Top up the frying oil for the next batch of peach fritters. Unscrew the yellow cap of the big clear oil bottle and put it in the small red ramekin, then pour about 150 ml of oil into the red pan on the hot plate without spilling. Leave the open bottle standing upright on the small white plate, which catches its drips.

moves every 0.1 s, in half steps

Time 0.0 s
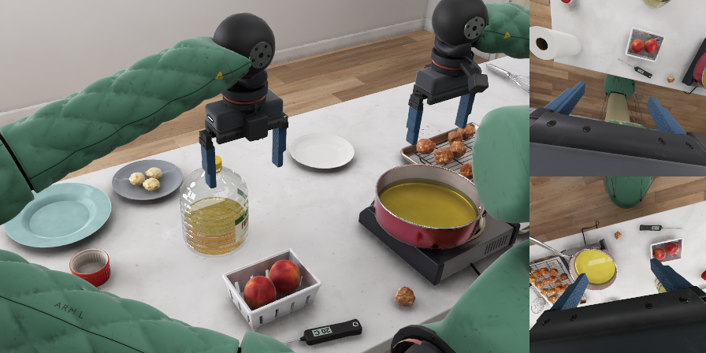C535 R579643488500600500413500450110e696626517 L492638447500600500587500550110e400611366

R500498496 L500498496
hold
R496498496498500502500
R488502494496502504500
R478506490494502506500e488506508
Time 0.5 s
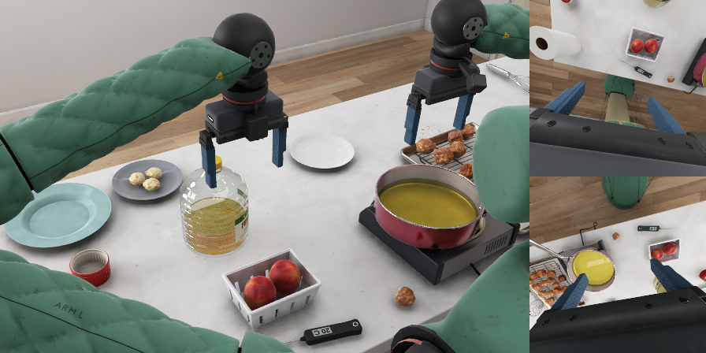C535 R578644488498600498413497451110e695626517 L492638447500600500587500550110e400612366

R470510485490504508500e486504508
R462512483486504510500e484506510
R454514481482506512500e482508512
R446516479480508516500e480510512
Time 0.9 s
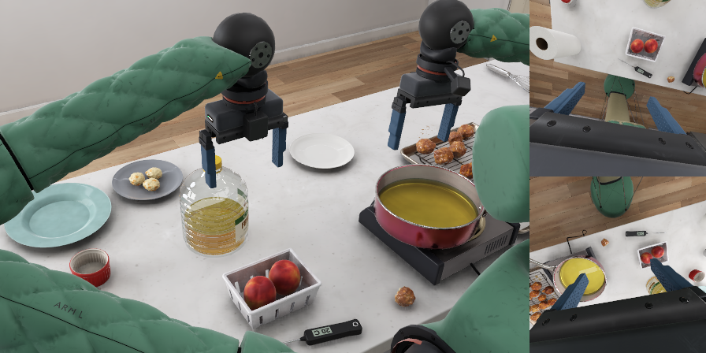C535 R570647485491599487412486455110e693626518 L492638447500600500587500550110e400611366

R440516475478510518500e476510512
R434516473474512518500e476512514
R428516475472514517500e474514516
R420516475468516519500e472514515
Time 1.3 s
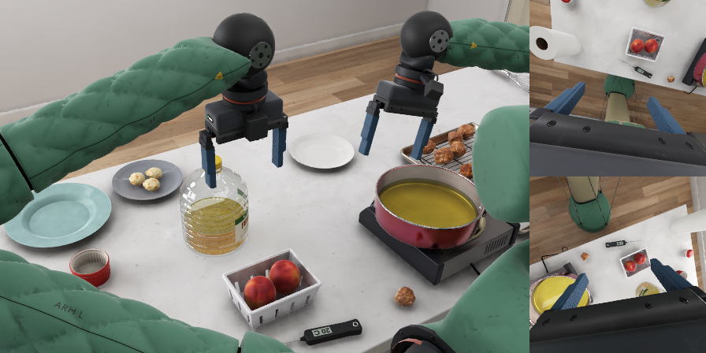C535 R555651480477593470411468468110e689628520 L492638447500600500587500550110e400611366

R416514474466520521500e472512513
R414512476464522521500e472514513
R408508480462526521500e468522517
R406508486460528521500e466524517
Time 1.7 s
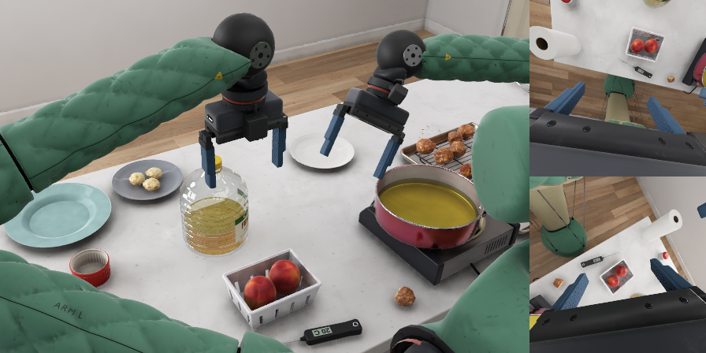C535 R537654476459578453414450493110e683630523 L492638447500600500587500550110e400612366

R406506494460530521500e468522515
R406508500458534519500e464518513
R406508508458536519500e466518513
R408508518458538517500e464524515
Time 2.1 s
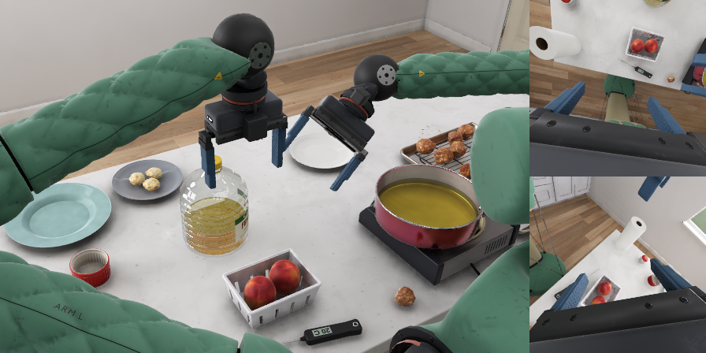C535 R517656477437555445424443530110e677632526 L492638447500600500587500550110e400612366

R407512528458540517500e462522515
R413516538458542515500e460522513 L502498498
R417524548458546515500e464530513
R425524557462546513500e466532513
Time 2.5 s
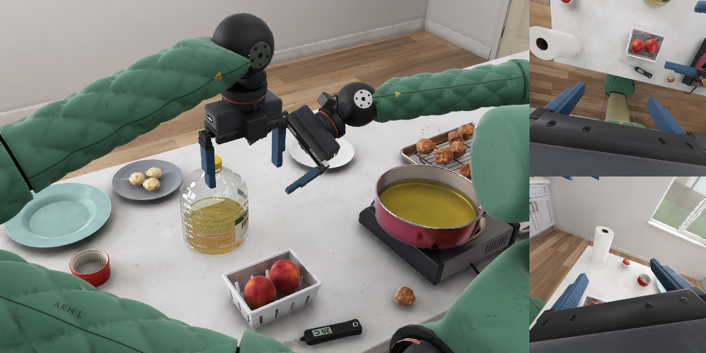C535 R499660486418532453443451566110e670635528 L492638447500600500587500550110e400611366

R431532565462546511500e462528511
R439538569464546511500e462532511
R449542573468546509500e466532511
R457542573470544509500e464526509
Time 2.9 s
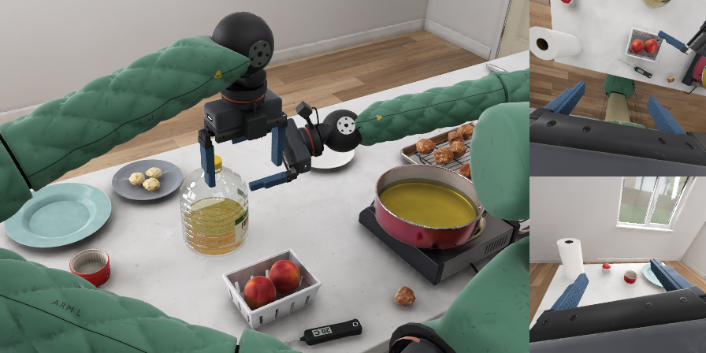C535 R487668501405517476471468590110e664639530 L492638447500600500587500550110e400611366

R467550571472542509500e468528509
R477556574474542508500e470536507
R483548574478542506500e472524507
R491556568480538504500e468530505
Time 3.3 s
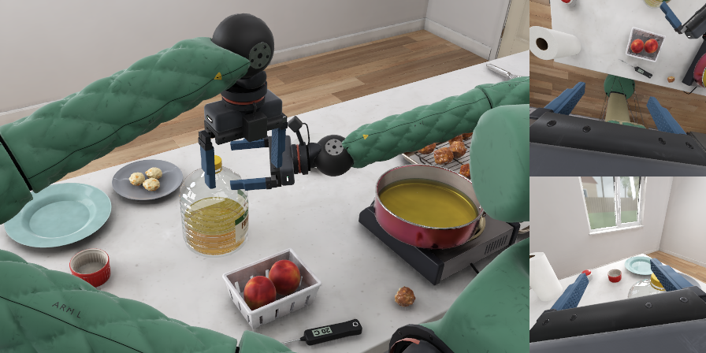C535 R482680516401510501499484599110e659643531 L492638447500600500587500550110e400611366

R495548562484536506500e470526507
R503550556486534504500e472524505
R505540550488530504500e474516506
R507540544488526504500e474520504
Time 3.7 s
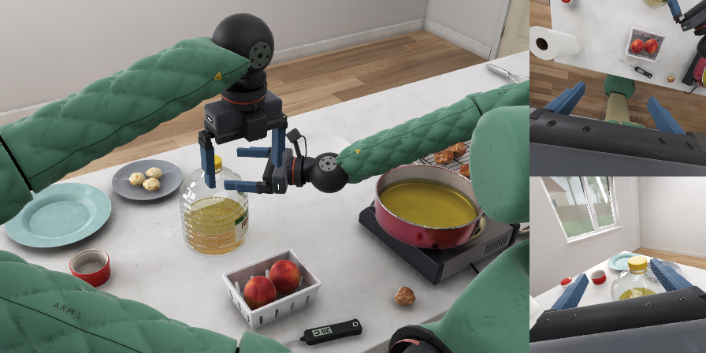C535 R482690528403509522522495597110e655645532 L492638447500600500587500550110e400612366

R509534536492524502500e478516504
R509528530494520502500e482512504
R510520524496516502500
R506512516496510502500
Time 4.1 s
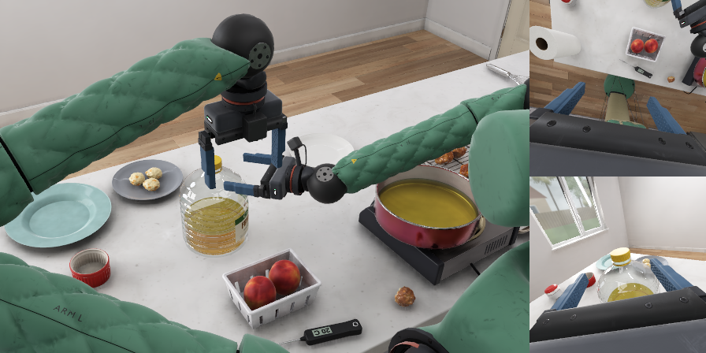C535 R483696534406508534534499594110e652647532 L492638447500600500587500550110e400612366

R506506508498506500500
R504504502
hold
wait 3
R502496498
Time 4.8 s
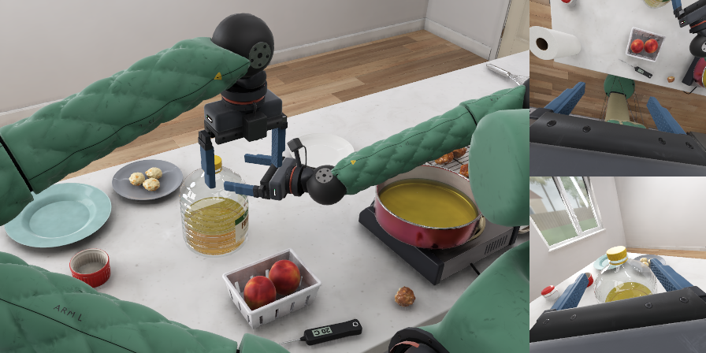C535 R483697535407509536536500593110e652648532 L492638447500600500587500550110e401612366

R504494496
hold
hold
R502496498
hold
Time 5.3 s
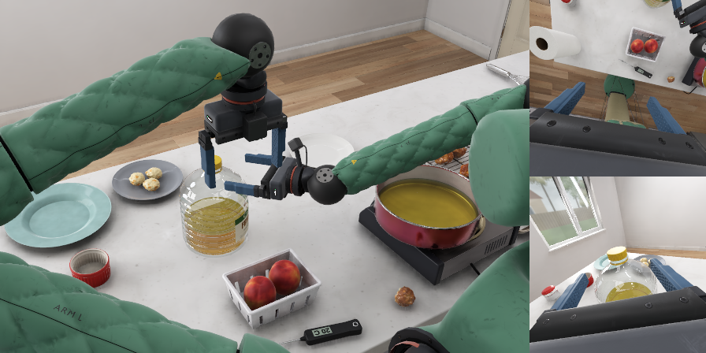C535 R484697535407509536536500593110e652648532 L492638447500600500587500550110e401612366

L502500504
L498506520500502500500
L491514542500504500495
L487524568500508500500
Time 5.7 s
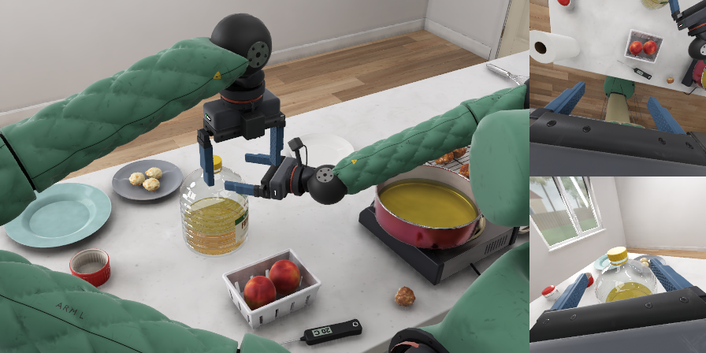C535 R484697534407509536536500593110e652648532 L491640451500600500587500549110e401614369

L482532586502512500491e509528556
L478538596502514500500e511528558
L478536596502516500496e515524560
L478536598502518502500
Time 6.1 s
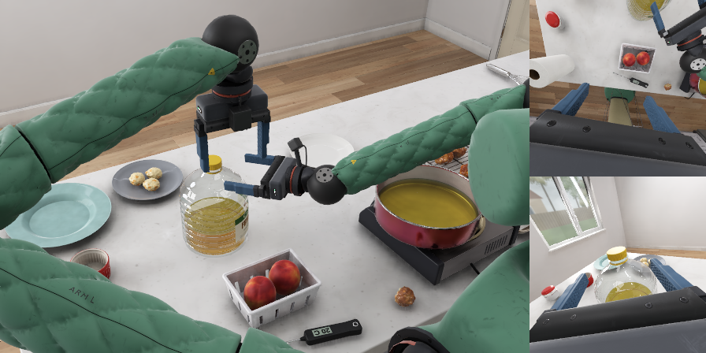C535 R483697535407509536536500593110e652648532 L486648471501600500592499540097e403618380

L480536596502518502497
L480536594502518500500
L478536596500518500496
L476536598502518502500e527526569
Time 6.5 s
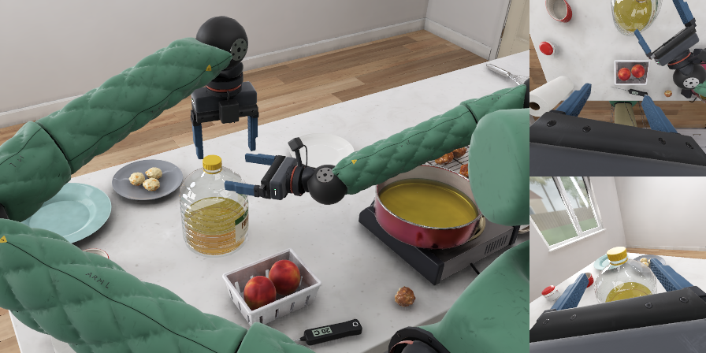C535 R484697535407509536536500593110e652647532 L481656491501600499596500528090e406624392

L478536598502516502496e529522567
L478536596502516500500e531524567
L478536598502518500497e535526571
L476538596502518500500
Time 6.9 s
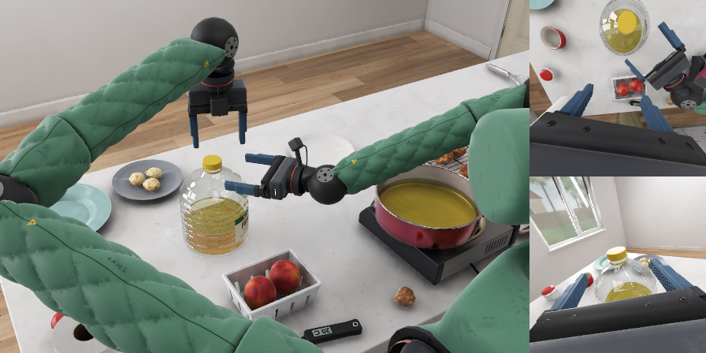C535 R484697535407509536536500593110e652647532 L476664512501600499599500516083e412627404

L478542594502518502500
L478550586502518502500
L481554578502516500497
L483562568502514500500
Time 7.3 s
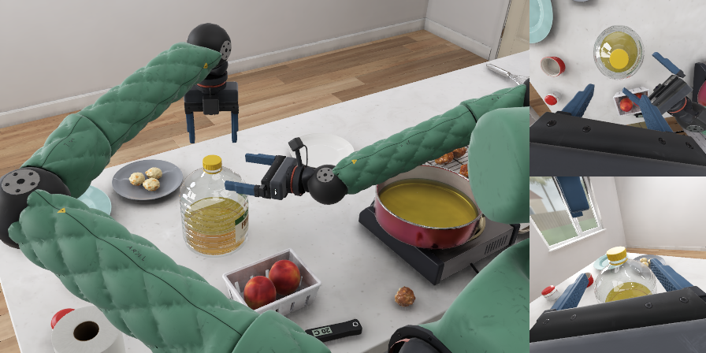C535 R484697535407509536536500593110e652647532 L472675530500600499600500504080e418633416

L487562556502512500500
L489552538502508502500
L494532522502506502500
L496514508
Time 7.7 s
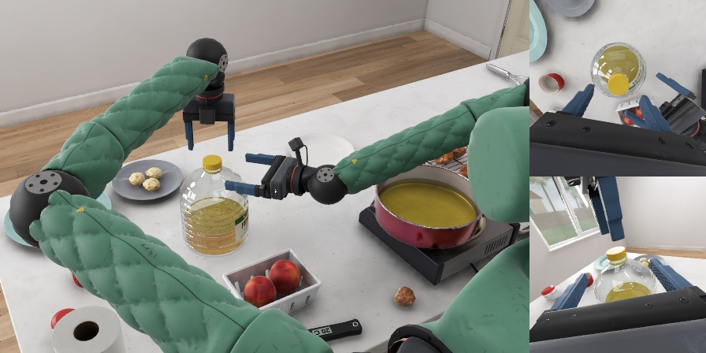C535 R484697535407509536536500593110e652647532 L469686540500600499600500497080e422638422

hold
hold
hold
hold
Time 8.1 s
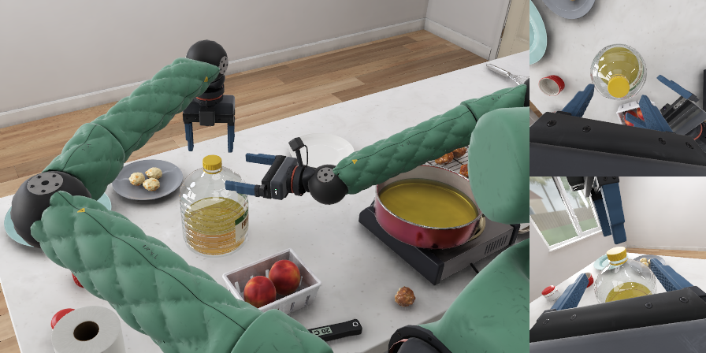C535 R484697535407509536536500593110e652647532 L469686540500600500600500496080e422639422

hold
L500496496
L500494494
hold
hold
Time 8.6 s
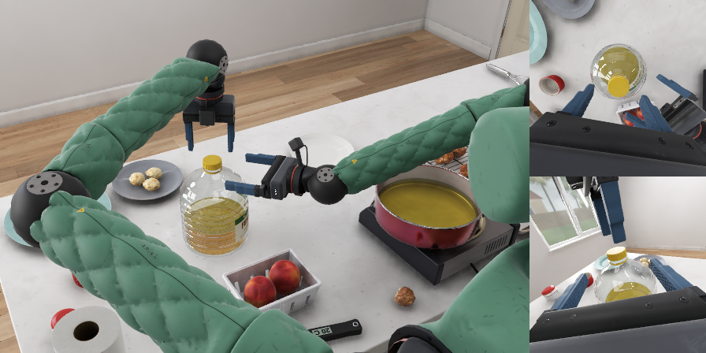C535 R484697535407509536536500593110e652647532 L469686540500600500600500496080e422638422

hold
R480502506 L500508498500500498497
R460508513 L500520498
R442512521 L498530496
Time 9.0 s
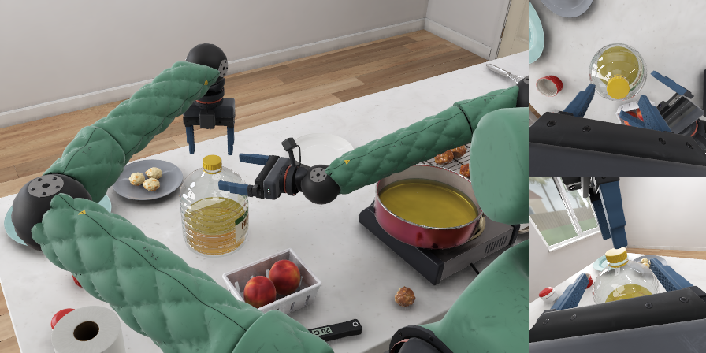C535 R479698537407509536536500593110e649648533 L469689540500600500600500496077e422640422

R438514523500500500496 L498530496502500500495
R448516517 L500526496
R464520511500502500494 L502520496500500500494
R480520506 L502512496
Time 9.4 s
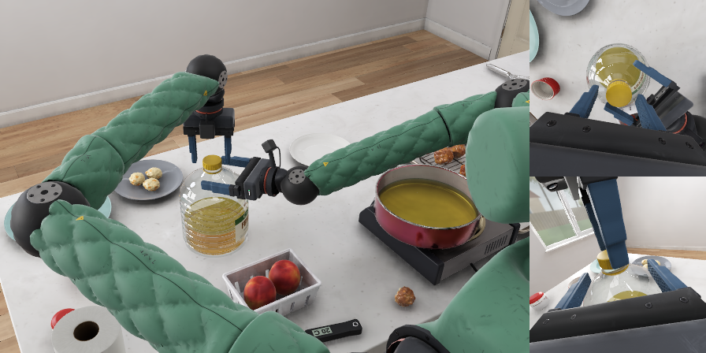C535 R469703541407509536536500593101e639652533 L469695540500600500600500496066e422643421

R488520502 L502504496500500502460
R496516500 L500500496500500500460
R498516502 L500498498500500500460
L498498498500500500490
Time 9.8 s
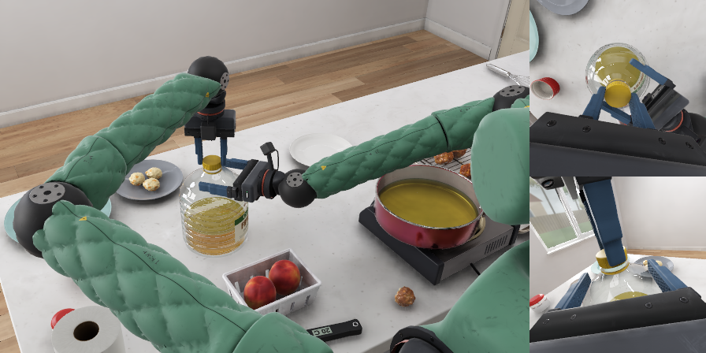C535 R468703541407507536536502593101e637656533 L470695540500600500600500496043e422643422

L498500498500498500490
Re484496502 L498506498500492500490
R498514500 L498514498500484500500e508508510
L498514498500470498500
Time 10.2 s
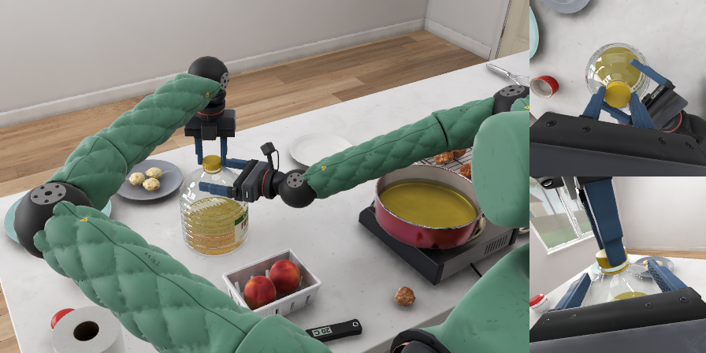C535 R468703541407507535536502593101e637656533 L470695540500600500600500501043e422643422

L498514498500458500500
L498514498500448500500
L498514498500440498500
R498514500502502494497 L498514498500434498500
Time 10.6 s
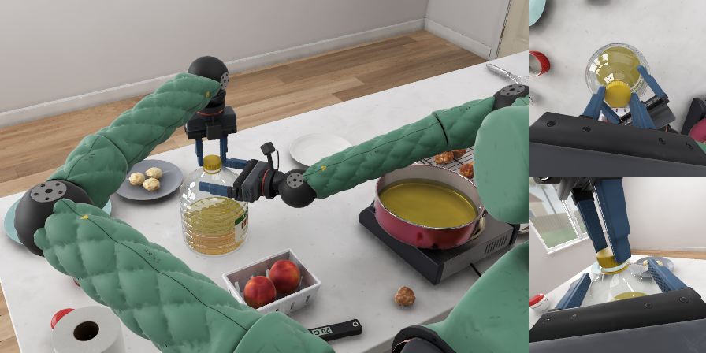C535 R468703541407507535535502594101e637656533 L470695540500600500594500535043e422643422

R498514500502502494509 L498514498500428498500
L498512498500422498500
L498508498500416500500
L498504498502406500500
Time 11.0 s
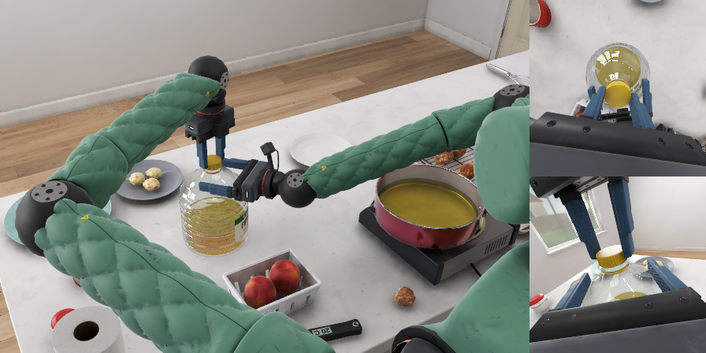C535 R468703541407507535535502594101e637656533 L470695540500600500561501580043e423643422

L498500498502392500500e506498506
R498514500502502494490 L498500498502386498500
L498500498502384500500
L498500498502384500500
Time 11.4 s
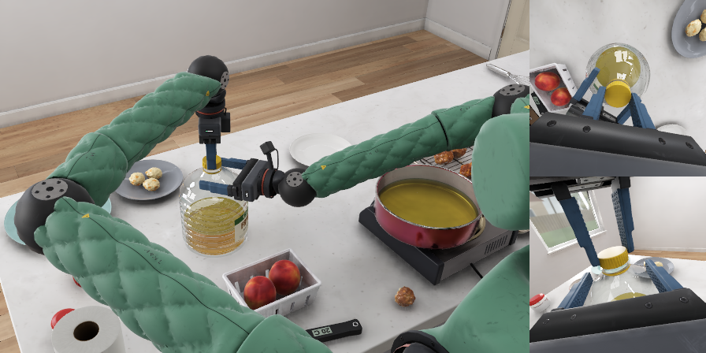C535 R468703541407507535535501594094e637655533 L470695540500600500485500599043e423642422

R500520502500502494506 L498500496502388500500
L498500496500424500500
R500498498500500500500 L498498498500500500500
hold
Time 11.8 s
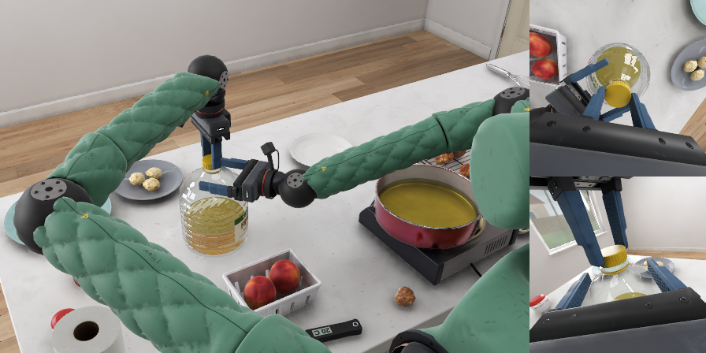C535 R468703541406505535535502594100e638657533 L469695540500600499456501590043e423642422

hold
hold
R500494494
L500498496
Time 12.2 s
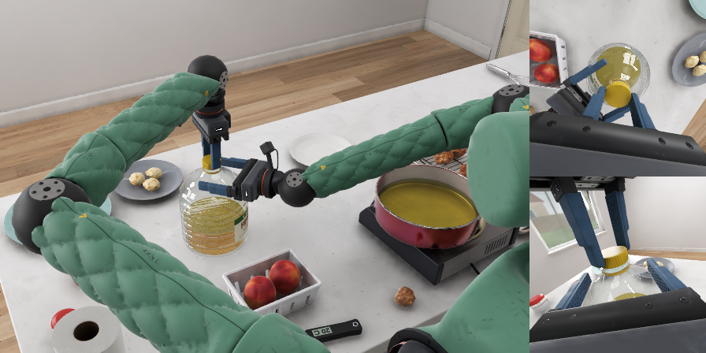C535 R467703541407506535535501594100e638656533 L469695540500600500457500590043e422642422

L500498496502490500500
L500498496502472500500
L500498496502448500500
L500496496502430500500
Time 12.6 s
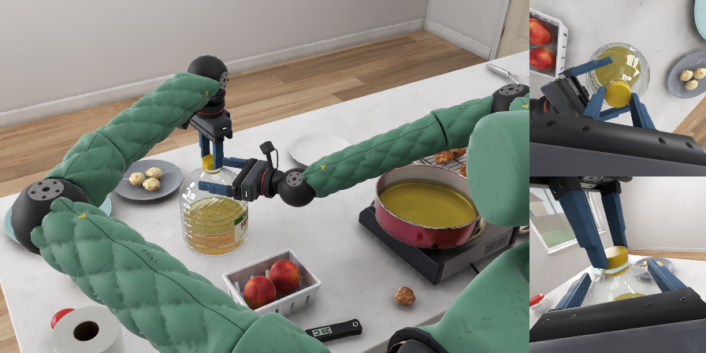C535 R467703541407506535535501594100e637655533 L469695540500600500435500576043e422642421

L500496496502412500500
R502498496 L500496496502394500500
L500496496500384500500
L500496496500382500500e512502514
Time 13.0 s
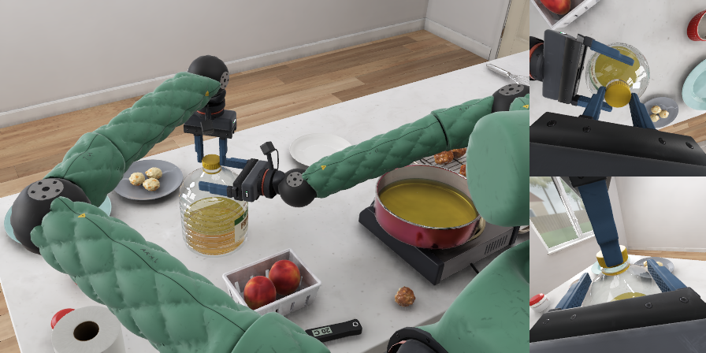C535 R468703541407506535535501594100e638655533 L469695540499600500401499510043e422641421

L500496496502384498500
L500496496502384498500
L500496496502382498500
L502496496502382498500
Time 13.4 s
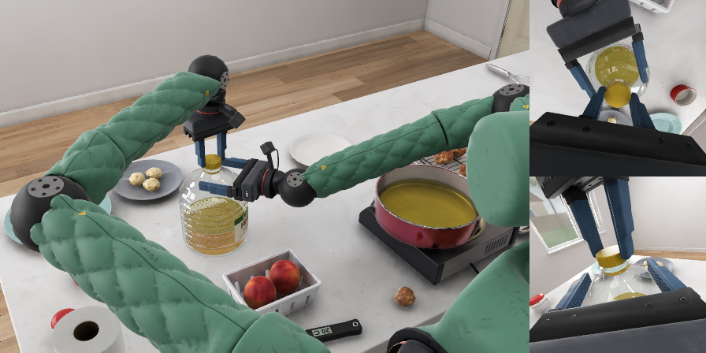C535 R468703541407506535535501594100e638655533 L469694540499600500426499433043e422640421

L502496498502386498500e510504512
L502498498502382498500
L500496498504384498500
L500496496504386500500
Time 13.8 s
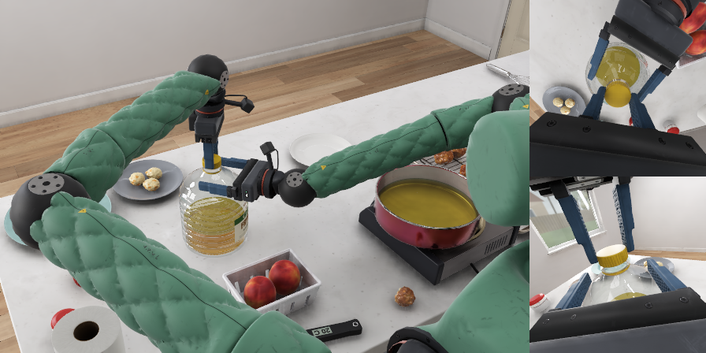C535 R468703541407506535535501594100e638655533 L469694540500600499499499400043e422639422

L500496496504402500500
L500494496502422500500
L500492498500450498500
L500490498
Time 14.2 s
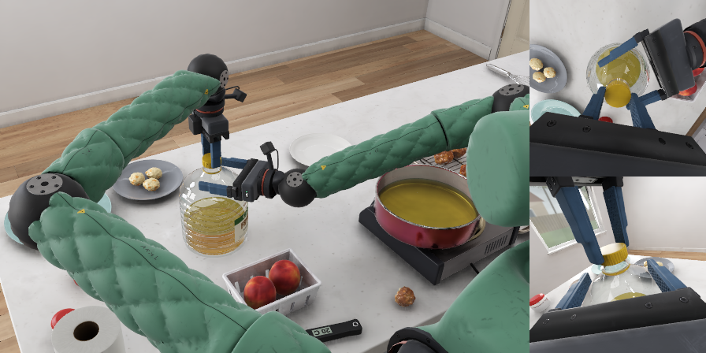C535 R468703541407506535535501594100e638655533 L469694540500600501546501411043e422639421

L500490496500496500500
hold
hold
hold
L500476498
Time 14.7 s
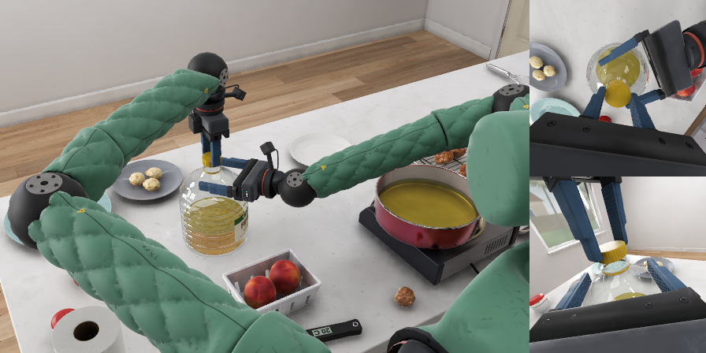C535 R468703541407506535535501594100e638655533 L469693540500600501546501411043e422638421

L496456494
L470448481500508500500
R500494496 L443462467500522500500e482490476
R498494496 L413478454500544500500e469500457
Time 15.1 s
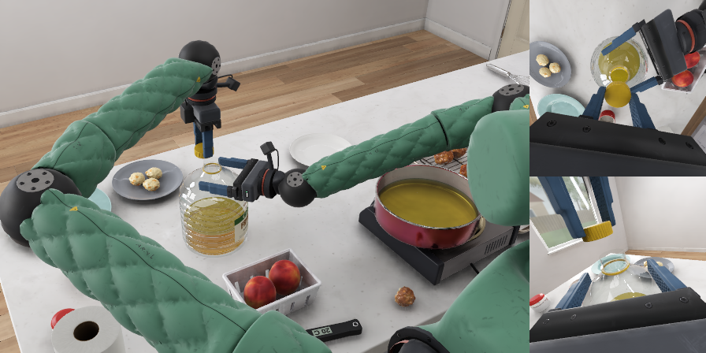C535 R468703541407506535535501594100e638655533 L464685537500600501540501408043e419634417

R496492496500500500492 L401492448500566500500e465512451
R492486500502500502500 L399502448500584500500e467518453
R488478504504502506485 L403508450500596502500
R488474506506502506500 L413516454500598502500
